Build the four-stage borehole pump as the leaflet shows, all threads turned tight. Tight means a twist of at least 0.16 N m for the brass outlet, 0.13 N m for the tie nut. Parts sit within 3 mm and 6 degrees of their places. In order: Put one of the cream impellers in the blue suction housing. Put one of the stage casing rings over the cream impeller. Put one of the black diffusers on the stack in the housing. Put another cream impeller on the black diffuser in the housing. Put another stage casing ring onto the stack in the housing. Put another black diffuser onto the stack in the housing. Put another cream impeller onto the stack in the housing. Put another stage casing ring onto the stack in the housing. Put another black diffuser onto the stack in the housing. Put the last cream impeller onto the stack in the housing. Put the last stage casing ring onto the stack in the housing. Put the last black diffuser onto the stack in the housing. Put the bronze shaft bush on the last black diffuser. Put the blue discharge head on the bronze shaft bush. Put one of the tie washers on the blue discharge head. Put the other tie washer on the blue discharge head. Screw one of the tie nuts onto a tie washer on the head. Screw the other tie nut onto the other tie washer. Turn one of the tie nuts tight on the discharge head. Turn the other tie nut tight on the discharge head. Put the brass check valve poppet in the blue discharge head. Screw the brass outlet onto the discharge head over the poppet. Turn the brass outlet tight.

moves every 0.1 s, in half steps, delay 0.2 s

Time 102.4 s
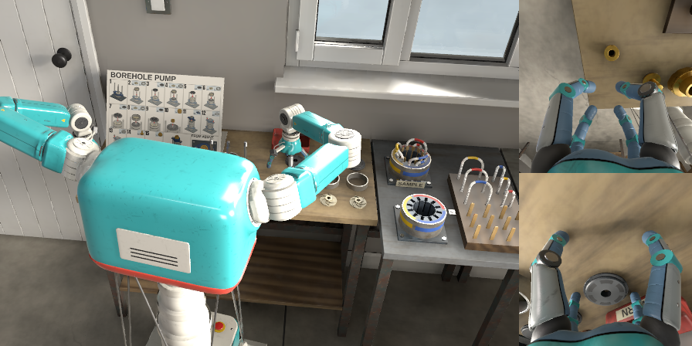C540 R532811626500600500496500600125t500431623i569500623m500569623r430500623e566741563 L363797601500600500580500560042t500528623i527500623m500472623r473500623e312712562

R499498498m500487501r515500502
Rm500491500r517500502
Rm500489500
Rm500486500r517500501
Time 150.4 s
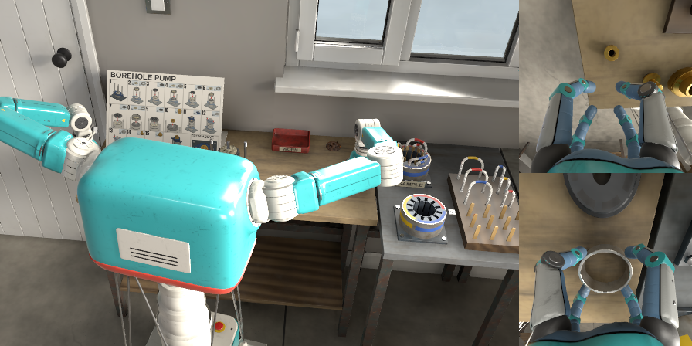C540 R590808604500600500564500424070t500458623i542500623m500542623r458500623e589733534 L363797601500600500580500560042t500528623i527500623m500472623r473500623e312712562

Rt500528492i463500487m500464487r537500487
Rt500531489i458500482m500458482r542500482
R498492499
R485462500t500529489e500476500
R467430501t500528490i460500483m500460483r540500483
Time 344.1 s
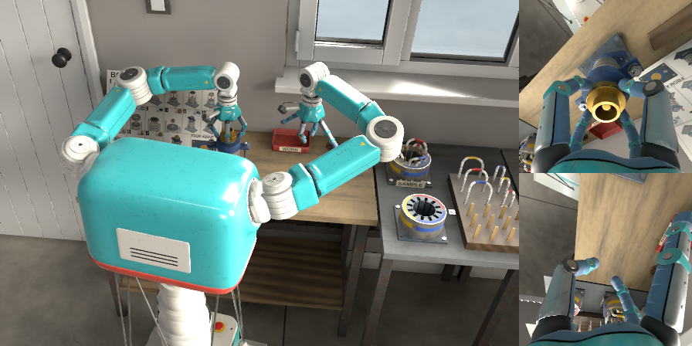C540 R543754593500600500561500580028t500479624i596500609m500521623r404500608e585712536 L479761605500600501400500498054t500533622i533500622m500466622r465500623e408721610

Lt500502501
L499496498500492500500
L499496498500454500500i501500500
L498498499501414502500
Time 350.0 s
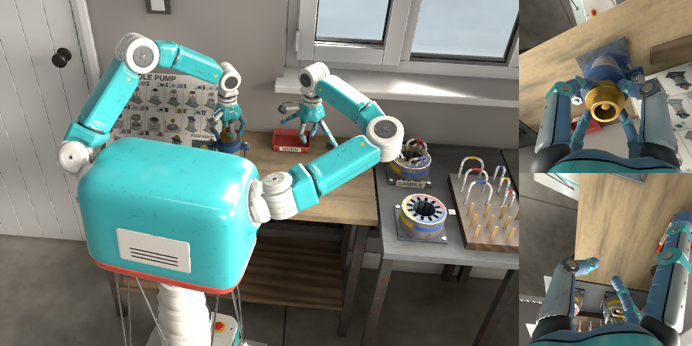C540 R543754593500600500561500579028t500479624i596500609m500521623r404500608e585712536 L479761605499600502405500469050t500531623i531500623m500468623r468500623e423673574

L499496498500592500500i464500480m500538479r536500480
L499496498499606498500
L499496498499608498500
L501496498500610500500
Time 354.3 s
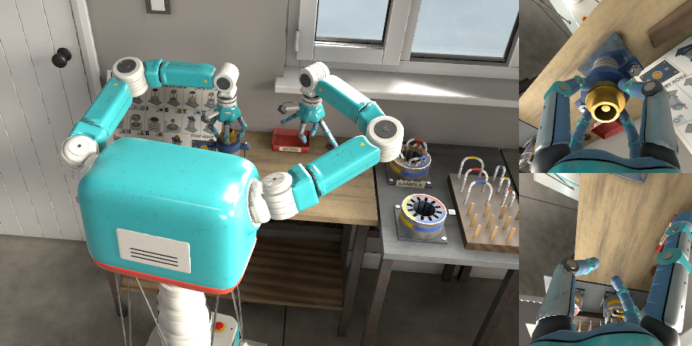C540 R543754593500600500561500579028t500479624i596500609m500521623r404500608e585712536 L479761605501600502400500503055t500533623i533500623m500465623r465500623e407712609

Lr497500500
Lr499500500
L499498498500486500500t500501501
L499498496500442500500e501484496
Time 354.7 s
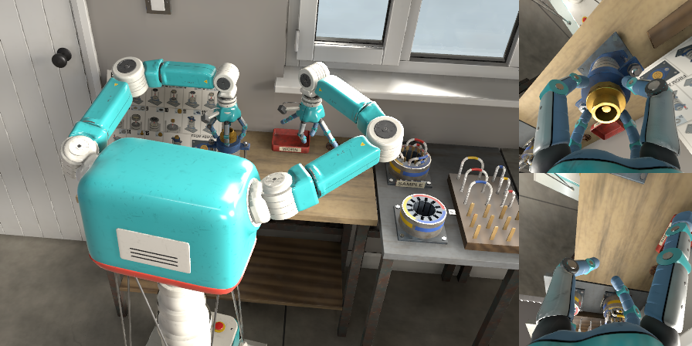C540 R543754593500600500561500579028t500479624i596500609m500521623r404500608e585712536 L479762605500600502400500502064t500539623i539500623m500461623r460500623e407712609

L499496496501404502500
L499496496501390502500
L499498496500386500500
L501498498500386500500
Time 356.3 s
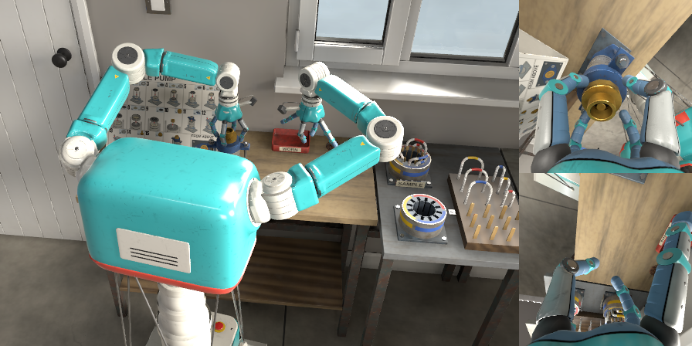C540 R543754593500600500561500580028t500479624i596500609m500521623r404500608e585712536 L480761604499600498598500482066t500540623i539500623m500460623r460500623e409697603

L500496500500386500500
L498496501501386502500
L498498501501386502500
L500498500501386502500
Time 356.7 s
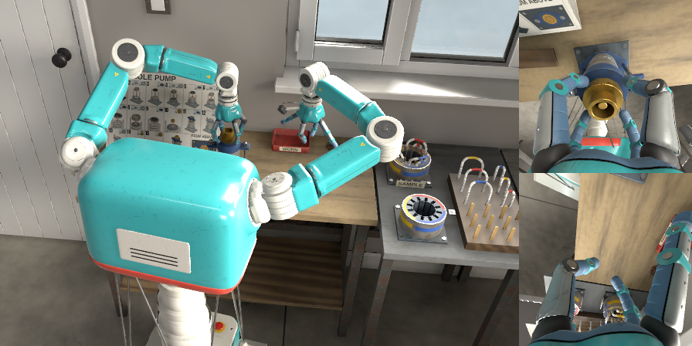C540 R543754593500600500561500580028t500479624i596500609m500521623r404500608e585712536 L480762605501600498578500563066t500540623i539500623m500460623r460500623e409691599

L500496500501386502500e513466470
L498496499502386499500
L498496499502386499500
L496498499501386502500
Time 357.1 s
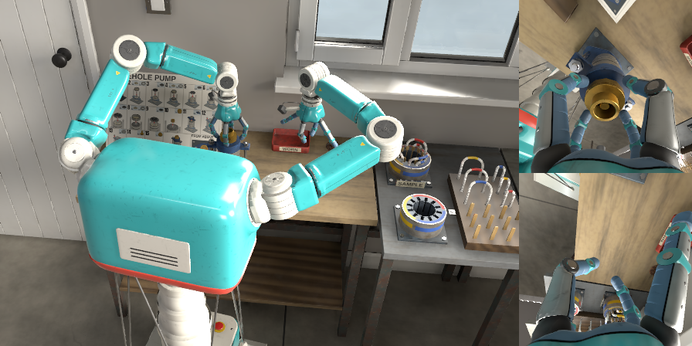C540 R543754593500600500561500579028t500479624i596500609m500521623r404500608e585712536 L480762605501600499503501600066t500540623i539500623m500460623r460500623e412685594

L498498499501386502500
L499496496500386500500
L497496497500388500500
L498498499500388500500
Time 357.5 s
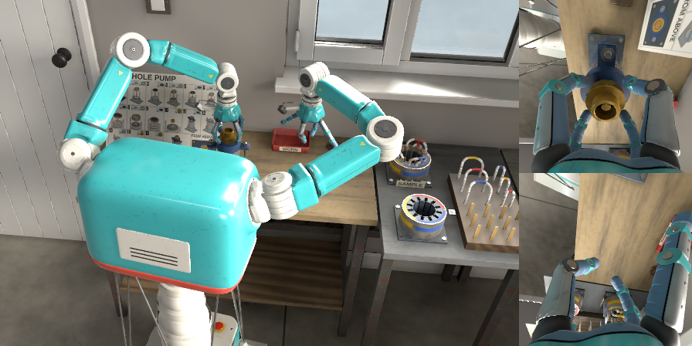C540 R543754593500600500561500580028t500479624i596500609m500521623r404500608e585712536 L479762605501600501426500567066t500540623i539500623m500460623r460500623e415678586

L499498498500400500500
L499496498500442500500
hold
hold
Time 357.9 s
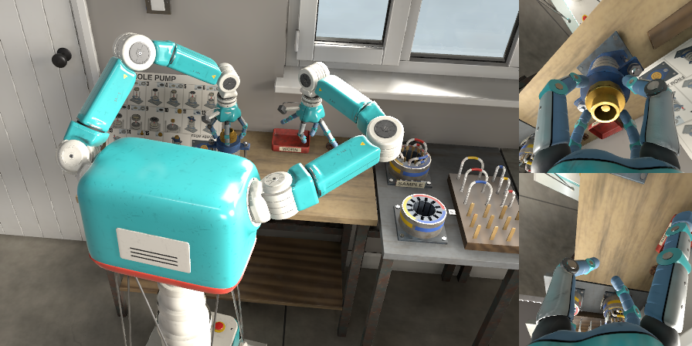C540 R543754593500600500561500580028t500479624i596500609m500521623r404500608e585712536 L479762605500600502400500500066t500540623i539500623m500460623r460500623e420674578

hold
Lt500494500i494500500m500506500r506500500
Lt500488500i488500500m500512500r512500500
Lt500488500m500512500r512500500
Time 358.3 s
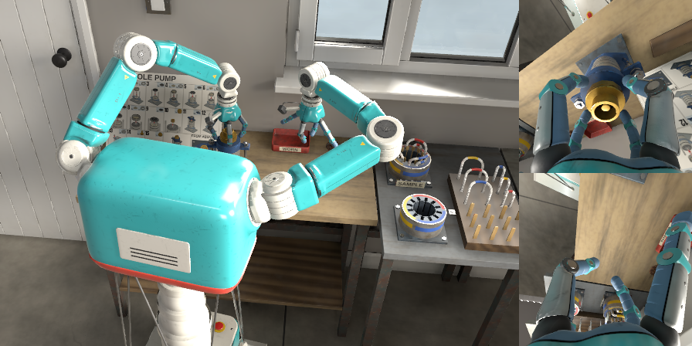C540 R543754593500600500561500580028t500479624i596500609m500521623r404500608e585712536 L479761605500600502401500484066t500540623i539500623m500460623r460500623e421674577

L499498498t500494498i493500498m500508498r508500498
Lt500487495i481500493m500521492r520500493
Lt500477488i467500483m500535482r533500483
L499498498500514500500t500473486i463500479m500539478r538500479
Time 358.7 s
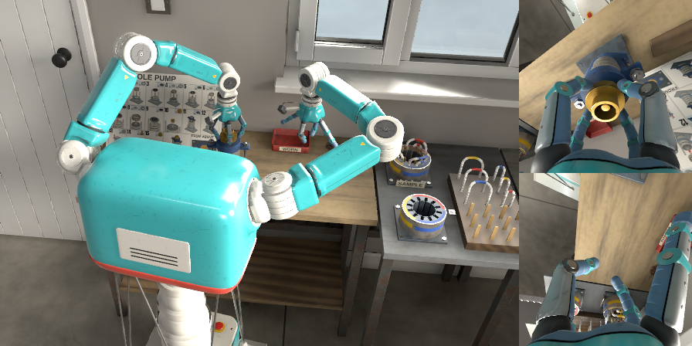C540 R543754593500600500561500580028t500479624i596500609m500521623r404500608e585712536 L479761605500600502401500484051t500531624i532500623m500466624r467500624e421674577

L499496498500554500500t500474487i464500480m500538479
L499496498500590500500
L502496499500604500500t500475488i465500481
L502496499500608500500
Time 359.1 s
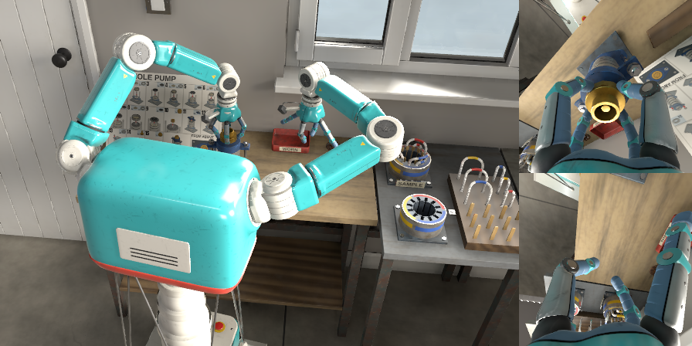C540 R543754593500600500561500579028t500479624i596500609m500521623r404500608e585712536 L479762605500600501401500511048t500529622i530500622m500468623r469500622e420675579

L501496498499608498500
L503496497499608498500
L503496497500608500500
L505496495499608498500e488524526
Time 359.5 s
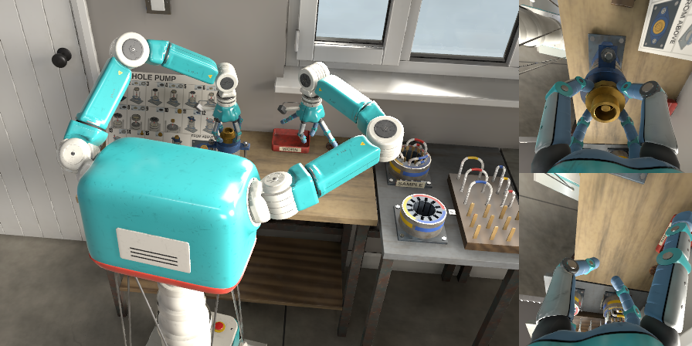C540 R543754593500600500561500580028t500479624i596500609m500521623r404500608e585712536 L479762605501600501440500580048t500530622i530500622m500468623r469500622e414679588

L505496495499608498500
L504496493499608498500
L506496492499608498500
L506496490499608498500
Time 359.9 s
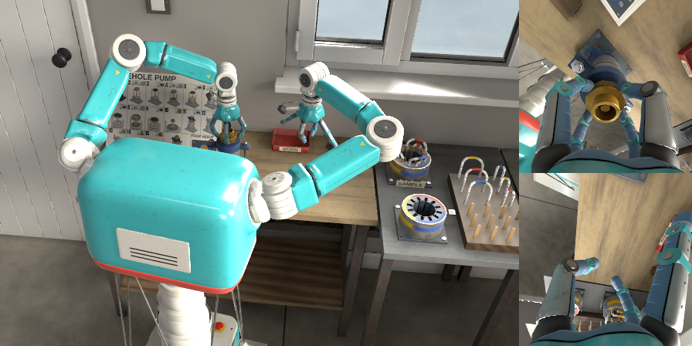C540 R543754593500600500561500580028t500479624i596500609m500521623r404500608e585712536 L479762606501600500517500599048t500530622i530500622m500468623r469500622e411685594

L504496491499608498500
L503496489498608499500
L503496489498608501500e500526515
L503496487500608500500e501520510
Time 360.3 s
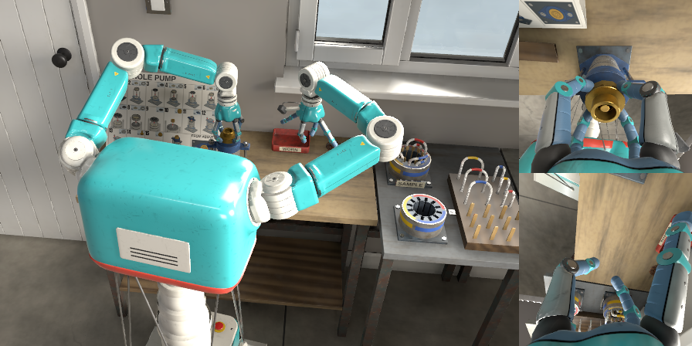C540 R543754594500600500561500580028t500479624i596500609m500521623r404500608e585712536 L479762606501600499583500555048t500530622i531500622m500468623r469500622e409691599

L501496487499610498500e501522512
L501496487498610499500e499524513
L499496488498608501500e499522511
L499496488498608501500e501522510
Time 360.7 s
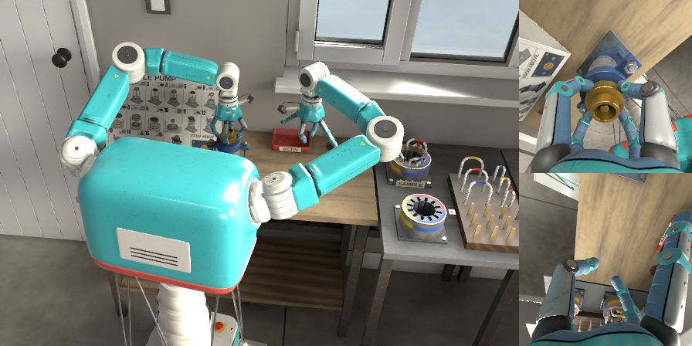C540 R543754594500600500561500580028t500479624i596500609m500521623r404500608e585712536 L479762605500600499597500477048t500530622i531500622m500468623r469500622e409697603

L499496488498610501500e499524511
L497496488498610501500e500520508
L497496488498608501500e500516506
L495496491498608501500
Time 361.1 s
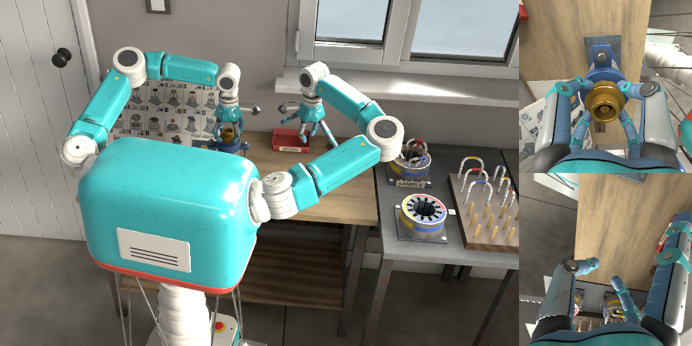C540 R543754594500600500561500580028t500479624i596500609m500521623r404500608e585712535 L479762605499600500550501413048t500529622i531500622m500468623r469500622e408702605

L495496491498610501500
L495498491498608501500
L496498493498608501500
L496496493498610501500
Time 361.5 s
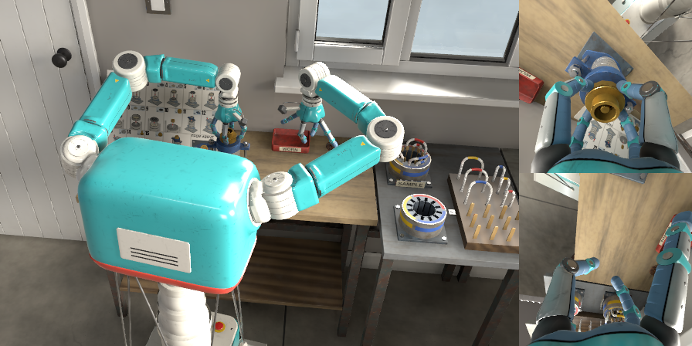C540 R543754593500600500561500580028t500479624i596500609m500521623r404500608e585712536 L479762605499600501481501402048t500529622i530500622m500468623r469500622e408706607

L497496495500610500500e497512505
L497496495500600500500
L498496494500574500500
L498496494498552501500
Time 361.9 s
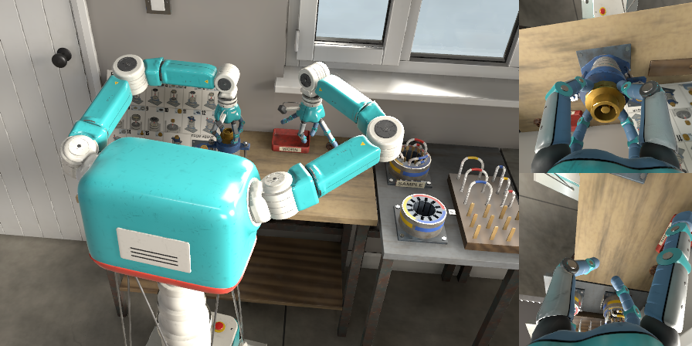C540 R543754593500600500561500579028t500479624i596500609m500521623r404500608e585712535 L479762605500600502416501446048t500529622i530500622m500468623r469500622e407710608

L498496494498540501500
L498496494500530500500
L498496494500516500500
hold
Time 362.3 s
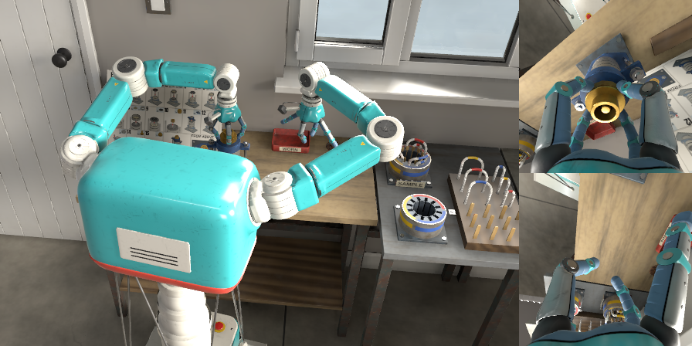C540 R543754593500600500561500580028t500479624i596500609m500521623r404500608e585712536 L479762605500600502400501491048t500529622i530500622m500468623r469500622e407712609

hold
L498496494501508502500
L498496494501514502500
L498496494500510500500
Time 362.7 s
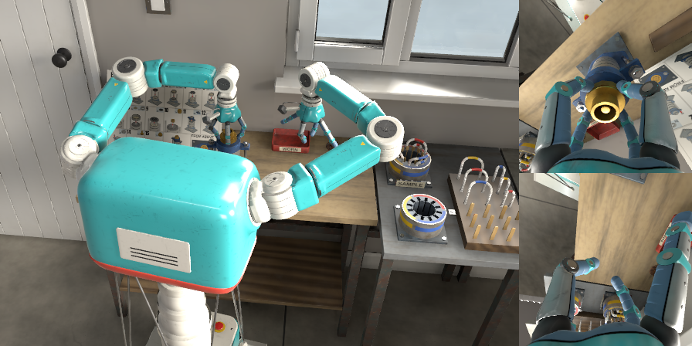C540 R543754593500600500561500580028t500479624i596500609m500521623r404500608e585712536 L479762605500600502400501496048t500529622i530500622m500468623r469500622e407712609

hold
hold
L500498492498508501500e508544508
L497496495498512501500e511582511
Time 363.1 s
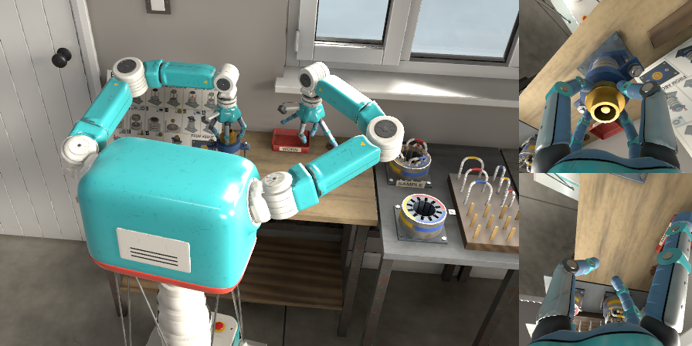C540 R543754593500600500561500580028t500479624i596500609m500521623r404500608e585712536 L479762605501600502400501501048t500529622i530500622m500468623r469500622e407712609

Le506560507
hold
hold
hold
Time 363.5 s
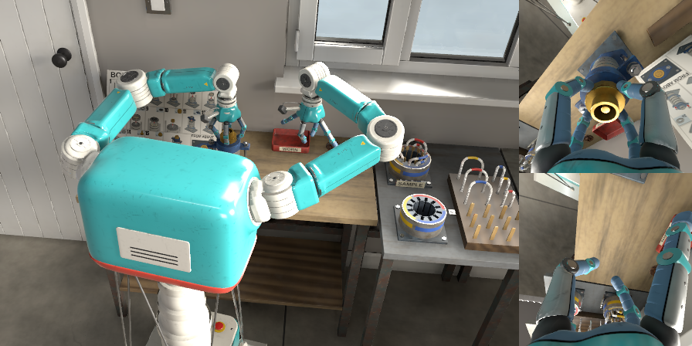C540 R543754594500600500561500579028t500479624i596500609m500521623r404500608e585712535 L479762606501600501400501505048t500529622i530500622m500468623r469500622e408723611

Lt500481492i472499487m500530486r529499486
Lt500493498i489500497m500511497r511500497
Lt500501500i501500500m500499500r499500500
Lt500502500i502500500m500498500r498500500
Lt500503500i503500500m500498500r498500500
Lt500504500i503500500m500497500r497500500
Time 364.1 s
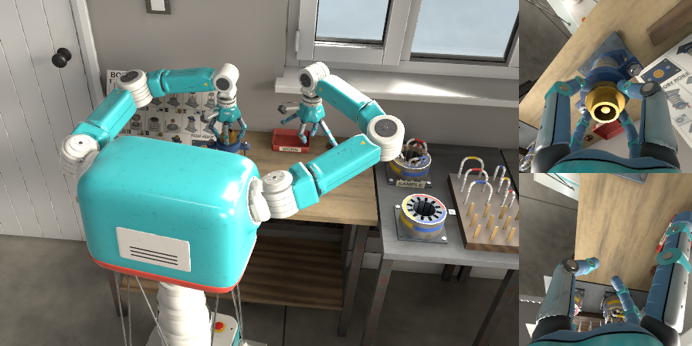C540 R543754593500600500561500580028t500479624i596500609m500521623r404500608e585711535 L479762605501600502400501506052t500531623i532500622m500466623r467500623e408723611

Lt500507500i506500500m500495500r494500500
L499498498m500494500r494500500
Lm500497500r497500500
Li503500500
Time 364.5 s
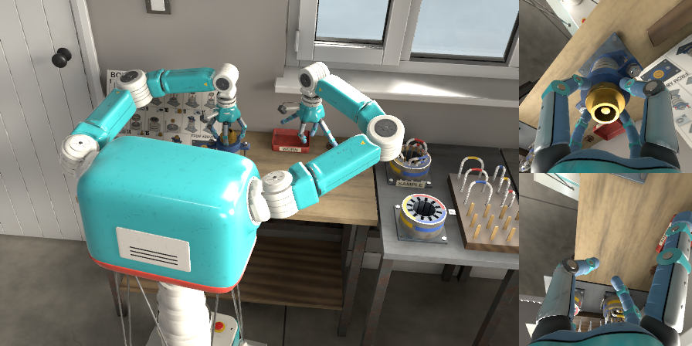C540 R543754593500600500561500580028t500479624i596500609m500521623r404500608e585711535 L478762605500600501400500506061t500536623i536500622m500462623r462500623e408723611

L501498498500498500500m500501500
L501496496500474500500t500501500
L501496496501446502500e501482498
L499498496501434502500e499470498
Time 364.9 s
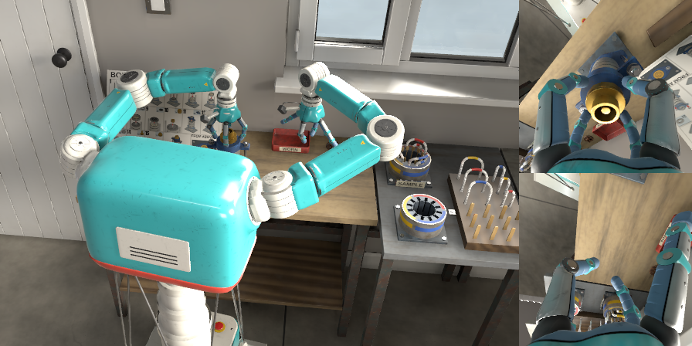C540 R543754593500600500561500580028t500479624i596500609m500521623r404500608e585711535 L479762605500600501400500503066t500539623i539500622m500460623r460500623e408723611

L499498498502436499500
L499496498502460499500
L499496498500486500500
hold
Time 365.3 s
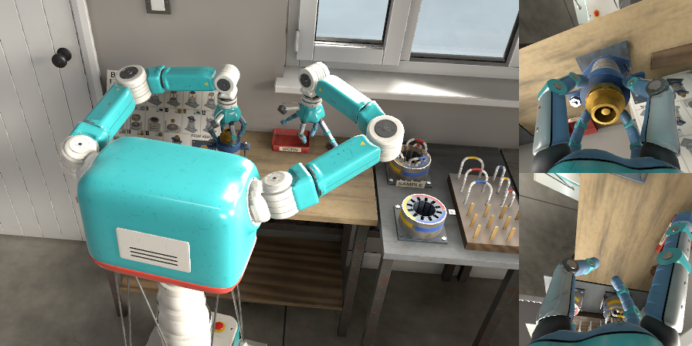C540 R543754593500600500561500580028t500479624i596500609m500521623r404500608e585712536 L479762605500600502409500459066t500539622i540500622m500460623r460500623e408719610

hold
Lt500493500i492500500m500508500r508500500
Lt500489500i489500500m500512500r512500500
Lt500489500i489500500m500512500r512500500
Lt500500499i498500500m500504499r503500499
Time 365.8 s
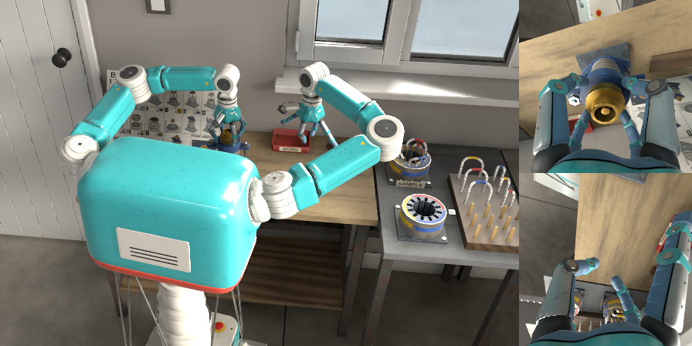C540 R543754593500600500561500580028t500479624i596500609m500521623r404500608e585712535 L479762605499600502410500457060t500536623i537500623m500463623r463500623e408719610

Lt500494497i487500495m500517494r516500494
Lt500483492i473500487m500532485r530500486
Lt500477489i466500481m500539479r537500480
Lt500479490i467500482m500538480r536500481
L499496496500506500500t500480491i468500483
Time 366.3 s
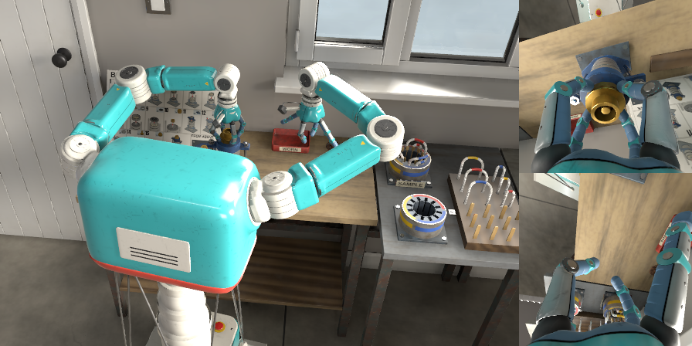C540 R543754593500600500561500580028t500479624i596500609m500521623r404500608e585712535 L479762605499600502410500456050t500529621i530500622m500466623r467500622e408719610

L499496496500512500500m500537481
L499496496500518500500
L499496496500520500500
L499496496500516500500
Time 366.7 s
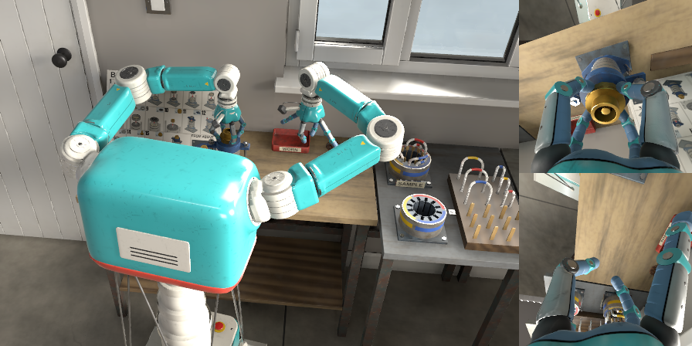C540 R543754593500600500561500580028t500479624i596500609m500521623r404500608e585712535 L479762605499600502408500461049t500529621i530500621m500467622r468500622e408719610

L499496496500510500500
hold
hold
L499494496t500485494i475500489m500530487r528500488
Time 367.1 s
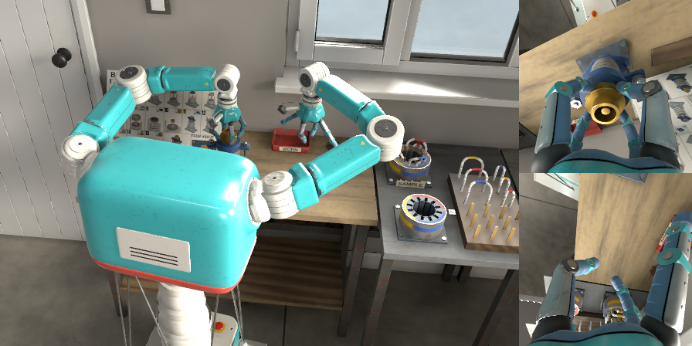C540 R543754593500600500561500580028t500479624i596500609m500521623r404500608e585712535 L479762605499600502405500469049t500529621i530500621m500467622r468500622e408719610

L499494496500500500500t500495498i491500497m500511497r510500497
L499494496500502500500t500501500i501500500m500499500r499500500
L499488496t500502500i502500500m500498500r498500500
L493464498500500500500t500503500i503500500m500497500r498500500
L481438499500492500500t500504500i504500500m500497500r497500500
L442440501500480500500t500506501i506500501m500497500e448462508
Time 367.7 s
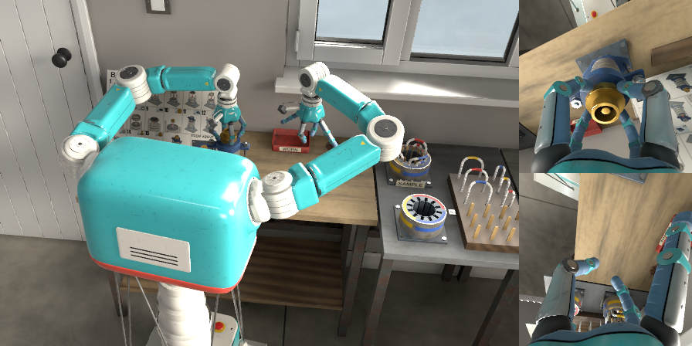C540 R543754593500600500561500580028t500479624i596500609m500521623r404500608e585712535 L479762605499600502405500469053t500530621i531500622m500464623r465500622e408719610

L404454503500470500500t500506501i506500501r497500500e406456513
L383468504498468501500t500505502r497500501e387468512
L380476501498470501500i503500501e381482505
L380482501498470501500t500502501
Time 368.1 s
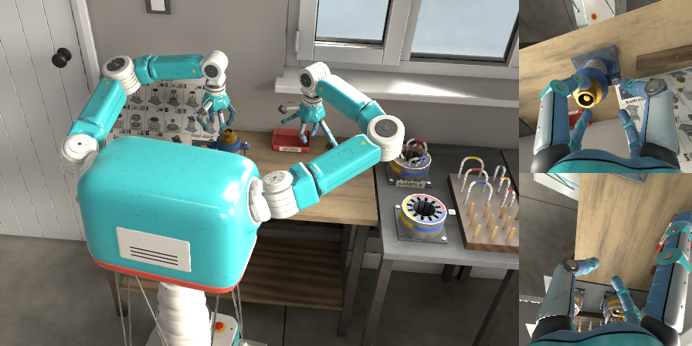C540 R543754593500600500561500579028t500479624i596500609m500521623r404500608e585711535 L467750605500600502410500456062t500536622i536500622m500461623r462500622e397711611

L379486504498470501500
L379492504498470501500
L385496502500470500500
L407504500500472500500
